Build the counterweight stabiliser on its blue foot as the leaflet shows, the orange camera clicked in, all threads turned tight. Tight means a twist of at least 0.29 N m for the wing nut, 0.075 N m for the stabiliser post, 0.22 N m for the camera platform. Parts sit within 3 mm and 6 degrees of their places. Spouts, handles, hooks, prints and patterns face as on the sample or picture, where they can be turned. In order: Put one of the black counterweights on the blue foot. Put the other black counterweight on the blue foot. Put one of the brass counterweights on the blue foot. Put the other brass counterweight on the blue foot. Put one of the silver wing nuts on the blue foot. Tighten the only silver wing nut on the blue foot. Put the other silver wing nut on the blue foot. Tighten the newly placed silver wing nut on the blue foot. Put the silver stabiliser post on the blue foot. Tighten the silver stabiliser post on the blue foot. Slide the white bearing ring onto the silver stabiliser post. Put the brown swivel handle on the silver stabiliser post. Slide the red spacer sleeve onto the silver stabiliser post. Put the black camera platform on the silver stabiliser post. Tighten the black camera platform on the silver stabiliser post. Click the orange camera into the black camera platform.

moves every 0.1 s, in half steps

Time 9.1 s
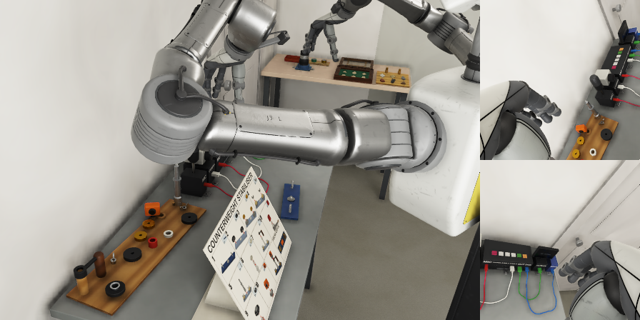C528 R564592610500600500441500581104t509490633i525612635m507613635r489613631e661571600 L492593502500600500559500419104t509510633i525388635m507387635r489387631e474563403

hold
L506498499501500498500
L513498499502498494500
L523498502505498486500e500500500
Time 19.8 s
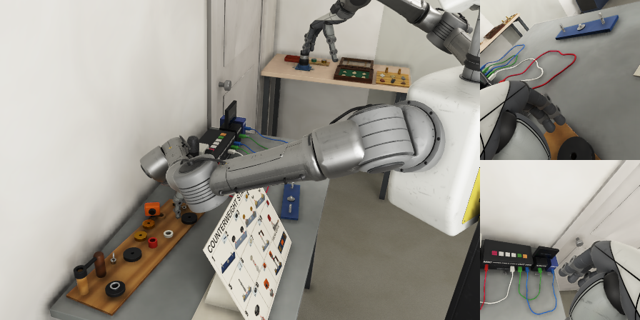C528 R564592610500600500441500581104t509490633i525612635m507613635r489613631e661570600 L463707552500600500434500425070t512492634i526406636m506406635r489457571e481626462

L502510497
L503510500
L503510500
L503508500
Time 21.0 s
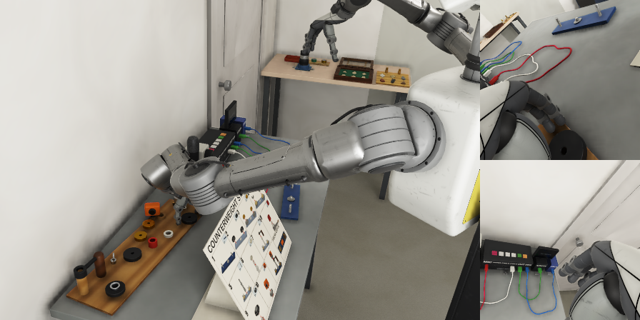C528 R564592610500600500441500581104t509490633i525612635m507613635r489613631e661570600 L463712552500600500434500425070t512492634i526406636m506406635r489457571e484629465

Lm501499500
hold
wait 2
Lt500499500m500501500
L502496497t501496500i500504500m500505500
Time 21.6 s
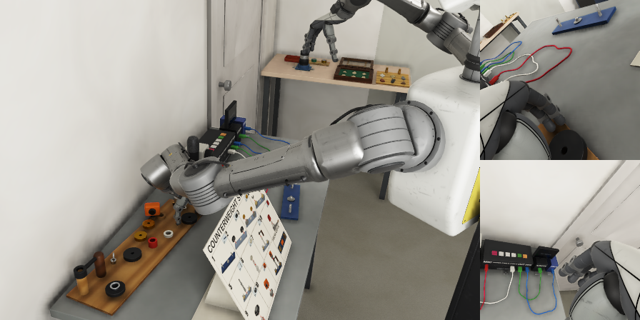C528 R564592610500600500441500581104t509490633i525612635m507613635r489613631e661570600 L463713553500600500434500425070t512492634i526406636m507406635r489457571e484629465

Lt501495500
Li500504500m500505500
Lt501496500i500505500m500505500
Lt501496500m500505500
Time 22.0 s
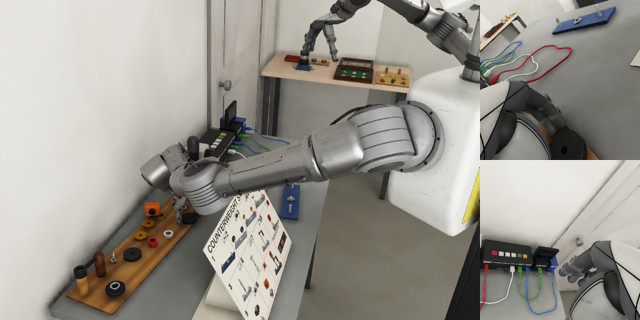C528 R564592610500600500441500581104t509490633i525612635m507613635r489613631e661570600 L463712553500600500434500425061t512488634i526410636m507411635r489457571e484629465

Lt501496500i500505500m500505500
Lt501496500i500505500m500505500
Lt501496500i500505500m500505500
Lt501496500i500505500m500505500
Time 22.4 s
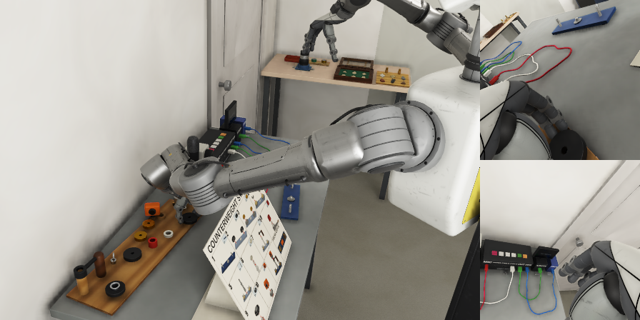C528 R564592610500600500441500581104t509490633i525612635m507613635r489613631e661570600 L463712553500600500434500425048t513482634i526417636m507418635r489457571e484629465

Lt500501500i500506500m499500500
Lt500499500i500501500m500501500
Lt501491499i500503499m500504499r500500499
Lt501482497i499506498m500507498r500500497
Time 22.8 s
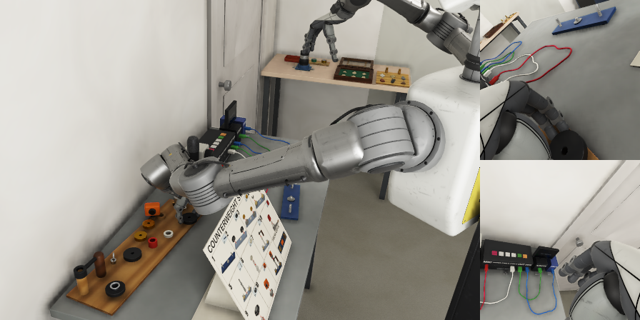C528 R564592610500600500441500581104t509490633i525612635m507613635r489613631e661570600 L463712553500600500434500425047t513483634i526420636m507420635r489457571e484629465

Lt502478496i499509498m500509497r500500497
Lt501480496r500500497
Lt501480496i499511498m499510497r500500497
Lt501480496r500500497
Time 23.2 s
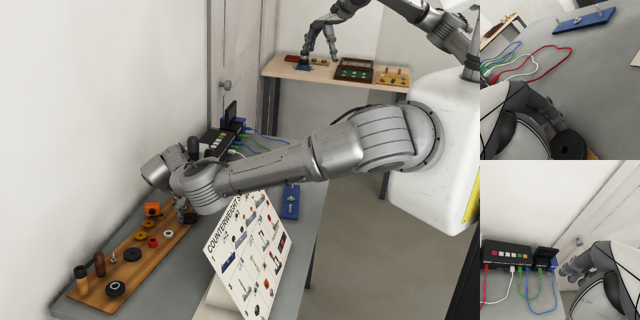C528 R564592610500600500441500581104t509490633i525612635m507613635r489613631e661570600 L463713553500600500434500425044t514480634i526420635m507420635r489457567e484629465

Lt501480496r500500497
L502494497t501480496r500499497
Lt501480496r500499497
Lt501480496r500499497
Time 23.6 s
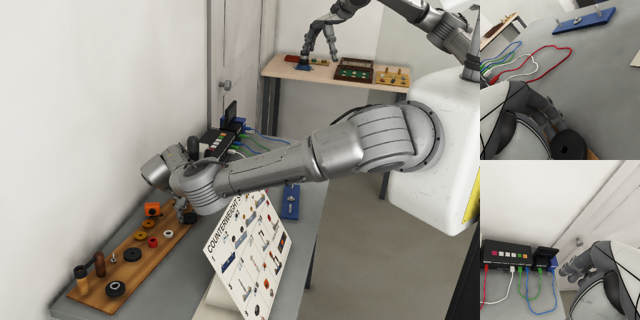C528 R564592610500600500441500581104t509490633i525612635m507613635r489613631e661570600 L463712552500600500434500425044t514480634i526420635m506421635r489456563e484629464

Lt501480496r500499498
Lt501480496r500499498
Lt501480496r500498499
L502486497t501480496
L500468497t501480496
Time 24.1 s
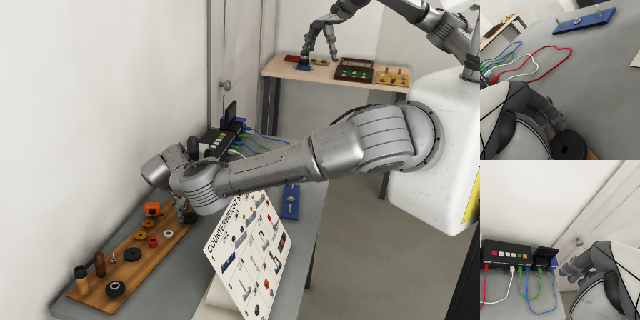C528 R564592610500600500441500581104t509490633i525612635m507613635r489613631e661570600 L463712552500600500434500425044t514480634i526420635m506421635r489454560e483629464

L513452509500504500500t501480496
L541438529500508500500t501480496
L566438548500510500500t501480496m501510498
L578446556500508500500t501480496
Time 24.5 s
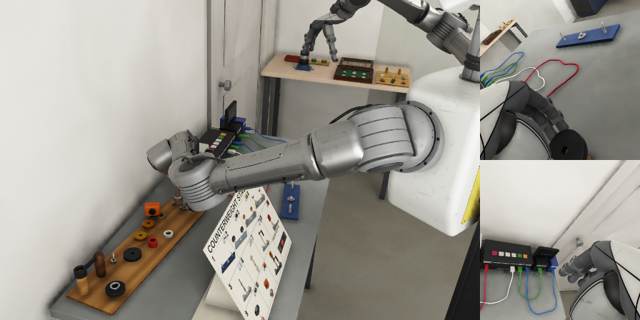C528 R564592610500600500441500581104t509490633i525612635m507613635r489613631e661570600 L470701558500600500431500428044t514480634i526420635m506421635r489453560e481625464

L585454559500506500500t501480496e510486541
L585460556500506500500t501480496e513488544
L587462558501506498500t501480496e518492550
L588468556501504498500t501480496e523496551
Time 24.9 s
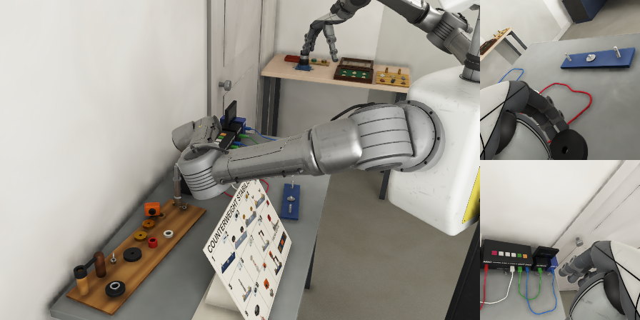C528 R564592610500600500441500581104t509490633i525612635m507613635r489613631e661570600 L487693571500600500428500431044t514480634i526420635m507421635r489453560e483623471

L588470556501504498500t501480496e526496553
L591474556500504500500t501480496e530496554
L593476555502504501500t501480496m499510497e534498559
L593482552502504501500t501480496e538500560
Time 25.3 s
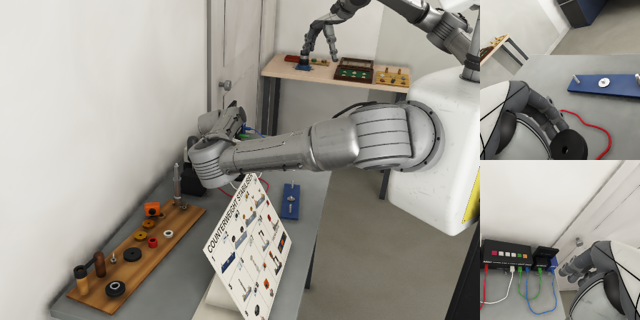C528 R564592610500600500441500581104t509490633i525612635m507613635r489613631e661570600 L506688583500600500426500433044t514480634i526420635m507421635r489453560e488622482

L593486552501504498500t501480496e544502562
L594492551501504498500t501480496e549504562
L595498549t501480496e553504563
L596506545502504501500t501480496
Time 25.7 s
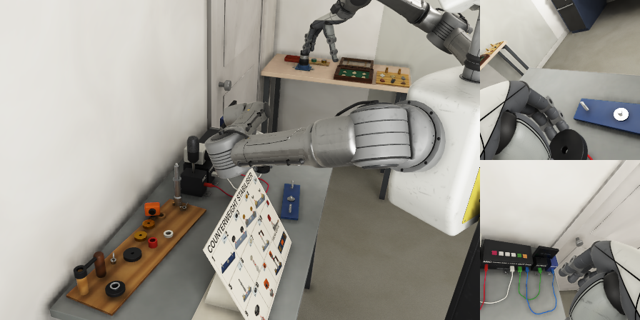C528 R564592610500600500441500581104t509490633i525612635m507613635r489613631e661570600 L525687594500600500424500435044t513481634i526420635m507421635r489453560e497622493

L596516542t501480496
L595528536500504500500t501480496
L587538526500504500500t501480496
L574546517t501480496
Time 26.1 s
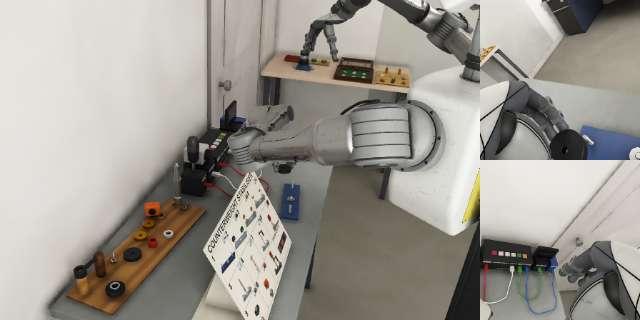C528 R564592610500600500441500581104t509490633i525612635m507613635r489613631e661570600 L545693603500600499422500438044t514480634i526420635m507421635r489453560e511625504

L554544507503502500500t501480496
L534532500t501480496
L520518497t501480496
L508506496t501480496
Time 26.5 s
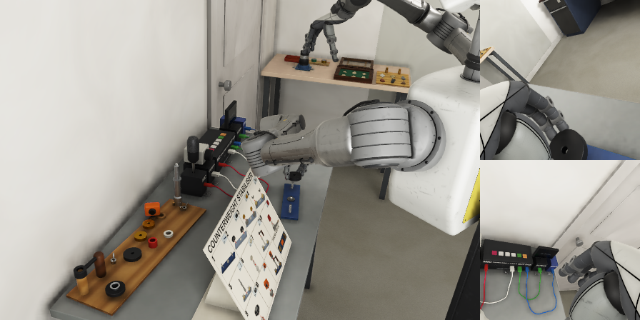C528 R564592610500600500441500581104t509490633i525612635m507613635r489613631e661570600 L553701604500600500421500438044t514480634i526420635m507421635r489453560e518629506

Lt501480496
Lt501480496
Lt501480496m500510497
Lt501480496
Lt501480496
L496496495t501480496
Lt501480496
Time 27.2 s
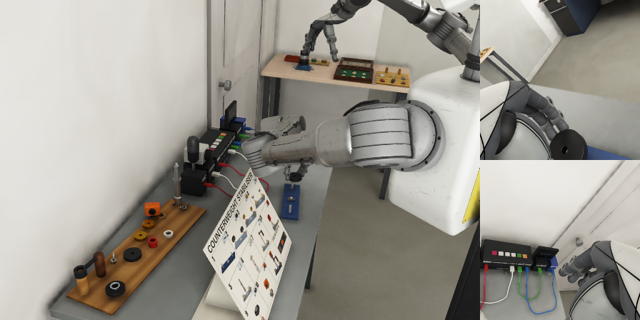C528 R564592610500600500441500581104t509490633i525612635m507613635r489613631e661570600 L553701604500600500421500438044t513481634i526420635m507421635r489453560e518630506

Lt501480496
Lt501480496
Lt501480496
Lt501480496
L498498496t501480496
L494502495499500502500t501480496
L494506495t501480496
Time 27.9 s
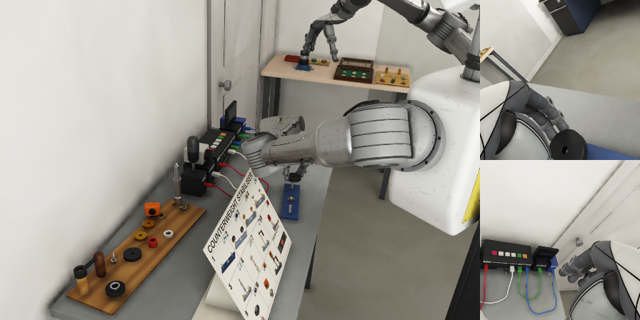C528 R564592610500600500441500581104t509490633i525612635m507613635r489613631e661570600 L553702604500600500421500438044t513481634i526420635m507421635r489453560e518630506

L498506496t500480496
L501506496t500480496
L501508496t500480496
L501508496t500480496
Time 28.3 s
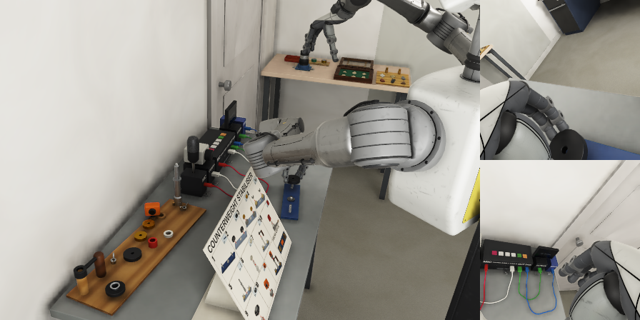C528 R564592610500600500441500581104t509490633i525612635m507613635r489613631e661570600 L552704604499600500421499438044t513481634i526420635m507421635r489453560e520630507

L501508496t500480496
L501508496t500479496
L501508496t500479496
L500508497t500479496
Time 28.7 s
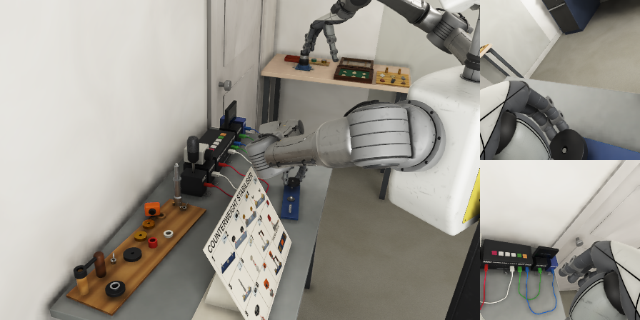C528 R564592610500600500441500581104t509490633i525612635m507613635r489613631e661570600 L552706604499600500421499438044t513481634i526420635m507421635r489453560e521631507

L500506497t500479496
L501506496t500479496
L499508494t500479496
L499508494t500479496
